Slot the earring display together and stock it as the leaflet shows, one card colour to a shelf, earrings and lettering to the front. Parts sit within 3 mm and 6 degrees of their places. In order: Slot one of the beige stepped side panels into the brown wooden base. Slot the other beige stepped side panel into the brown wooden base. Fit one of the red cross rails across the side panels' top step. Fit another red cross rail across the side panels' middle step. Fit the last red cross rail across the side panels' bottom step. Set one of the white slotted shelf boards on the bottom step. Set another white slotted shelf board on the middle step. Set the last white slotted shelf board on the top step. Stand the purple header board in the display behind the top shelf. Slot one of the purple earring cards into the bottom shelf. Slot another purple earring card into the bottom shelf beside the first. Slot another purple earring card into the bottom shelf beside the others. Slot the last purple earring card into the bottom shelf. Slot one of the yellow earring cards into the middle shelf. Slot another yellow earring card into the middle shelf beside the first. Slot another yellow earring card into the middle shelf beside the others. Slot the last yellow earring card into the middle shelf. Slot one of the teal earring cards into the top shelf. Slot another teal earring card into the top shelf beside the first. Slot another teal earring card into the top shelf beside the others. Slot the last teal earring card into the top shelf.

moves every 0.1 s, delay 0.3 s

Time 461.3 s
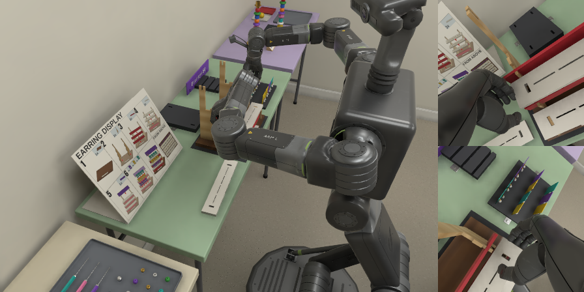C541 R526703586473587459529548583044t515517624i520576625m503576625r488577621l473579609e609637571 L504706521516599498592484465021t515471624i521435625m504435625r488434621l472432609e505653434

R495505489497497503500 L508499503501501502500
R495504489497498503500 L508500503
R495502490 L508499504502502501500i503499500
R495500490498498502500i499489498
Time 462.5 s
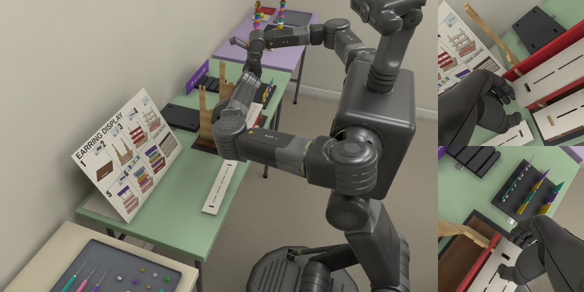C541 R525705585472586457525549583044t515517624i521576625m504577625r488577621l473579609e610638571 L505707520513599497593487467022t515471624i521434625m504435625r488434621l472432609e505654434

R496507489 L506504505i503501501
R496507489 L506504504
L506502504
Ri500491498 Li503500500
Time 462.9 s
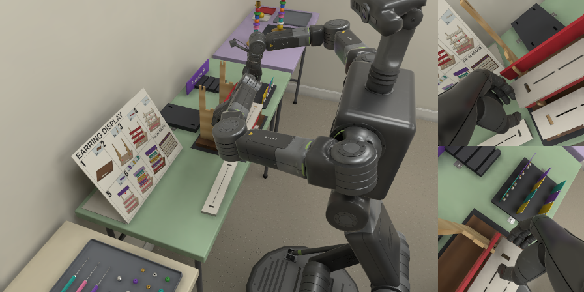C541 R525707585472586458525549583044t515517624i521576625m504577625r488577621l473579609e610638571 L505710520513599498594487467022t515471624i521434625m504435625r488434621l472432609e506655434

R496501489i500491499
hold
Ri500492499
R497500493t500494501i500498500m501495499r500506500l500506500 L506498503t500506500i503494500m500495501r500494500l500495500
R500500501t500492500i501502500m501498499r500508500l500508500 L504497499t500511500i504486499m500489500r500489500l500489500
R503499506i501503500m501500499 L502497495t500516500i504479499m500484500r500484500l501487500
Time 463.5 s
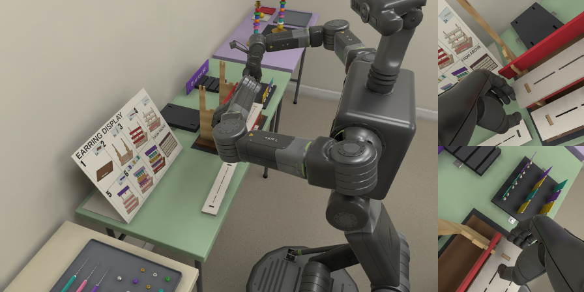C541 R525709585472586458525549583044t515517624i521576625m504576625r488577621l473579609e609639571 L505711520513599498594487467021t515471624i521435626m504435625r488434621l472432609e506656434

R505498510i500504500m500502500l500502500 L499496491t500516500i504474498m500484500r500486500l500484500
R505490508i500505500m500505501 L497494490i503478498r500489500l500489500
R503478501i499505500m499507501 L497489491i499489499e493492494
R499470484501500500500m499506501 L497490486500500501500i496504501
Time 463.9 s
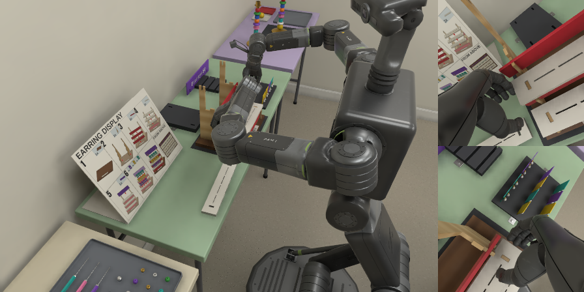C541 R525709587472585456524551583052t515510624i522578625m505576624r488584621l473587609e609639571 L506711519513599499593487466049t515484624i524420625m504421625r488421622l473420609e505656433

R495471464502500499500e502491500 L496498477i496509502
R493478450503500498500i500501500m500502500e496492500 L494507468500500502500i497508502
R492483444503499498500e490494500 L492511465500500502500i499504501
R492489443503499498500e487496500 L492513464500499502500
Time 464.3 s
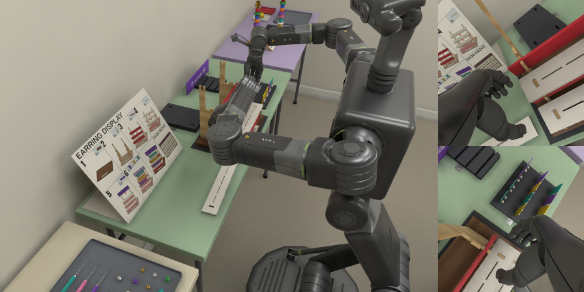C541 R526701585472585456524551583059t515509624i521584625m504583625r488585621l473587609e611638571 L505708515513599499593488465067t515492624i523408624m504414625r488413622l472411609e502654429

R492488443 L492512465500499502500
R493488443502500499500 L493511465500500502500
R493487443502500498500 L493511465500500502500
R490488443503499498500 L493512464500500502500
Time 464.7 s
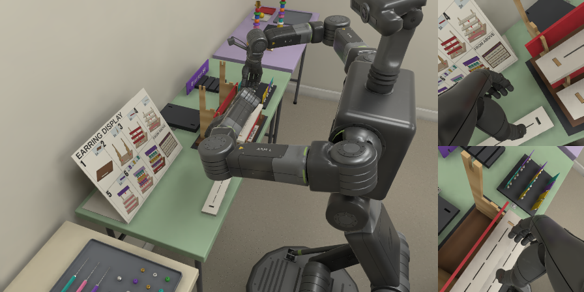C541 R523695564474588460525546585060t515509624i521584625m504584625r488585621l473587609e608635571 L501713501510599499594490466064t514493624i521413626m504414625r488413622l472411609e497656418

R487488444 L492512464500499502500e493503469
R484491444502500499500 L492512464500499502500e494501469
R482494446502500499500 L492511465500500502500e496502469
R481501446502500499500 L492512465500500503500e497503468
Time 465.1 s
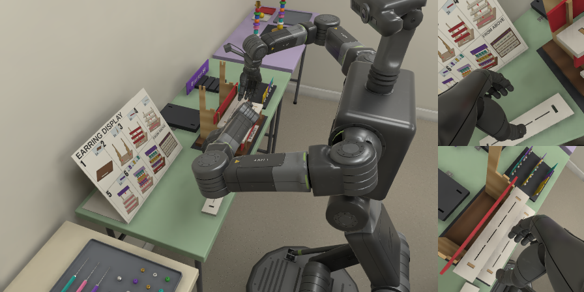C541 R519691542476590463525542587060t515509624i521584625m504584625r488585621l473587609e598634570 L498718488507600499594493466064t514493624i521413626m504414625r488413622l472411609e493659405

R481509447501500499500e451501478 L492512465e499504468
R483520451501500499500 L493512465500499502500e500503468
R485529456501499499500 L493511465501499502500e501501467
R489540464501499499500 L493512465500500502500
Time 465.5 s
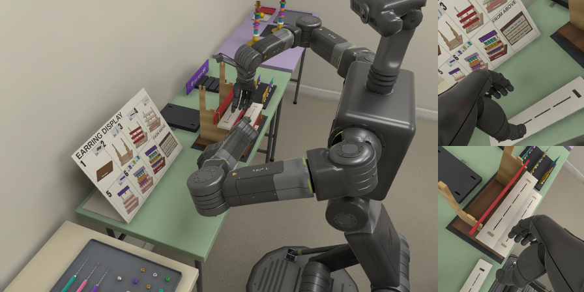C541 R512690521477591466526540588060t515509624i521584625m504584625r488585621l473587609e579633564 L494723474504600500594496467064t514493624i521413626m504414625r488413622l472411609e491660393

R491546473501500500500 L492511465500500502500
R494551481 L493512469500500502500
R496554488 L495513475500499502500
R499550493500500500500 L498513484
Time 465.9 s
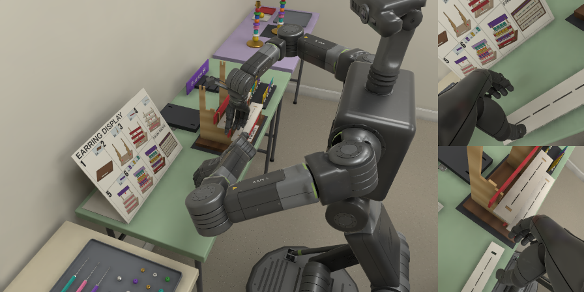C541 R506703504479592467526538589060t515509624i521584625m504584625r488585621l473587609e563637555 L491728460501600500594499467064t514493624i521413626m504414625r488413622l472411609e492661379

R500542497 L499510492
R501529498 L500507498
R501516500 L501504500
R501507500 L501502500e499499502
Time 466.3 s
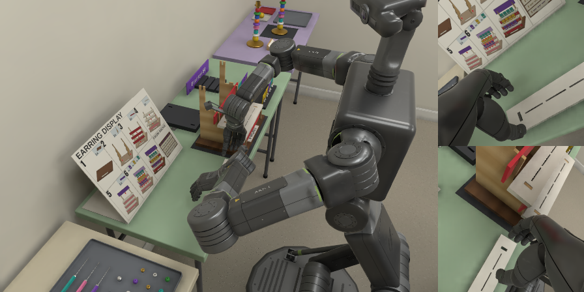C541 R504724500479592467526537589060t515509624i521584625m504584625r488585621l473587609e558649549 L489733451499600500595501468064t514493624i521413626m504414625r488413622l472411609e494663370

L501500500
hold
hold
hold
